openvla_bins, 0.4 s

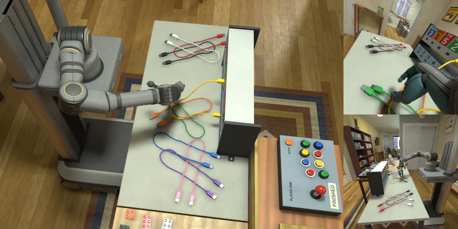R 6 -85 1429, -22 30 93, 73 -59 36, 16, tips 12 19 104, 13 60 105, 6 36 62. Base. Camera 1262, 0 -52 -86

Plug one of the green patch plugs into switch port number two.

121 125 136 127 128 127 46 129 130 128 128 125 128 128 128 128 128 128 128
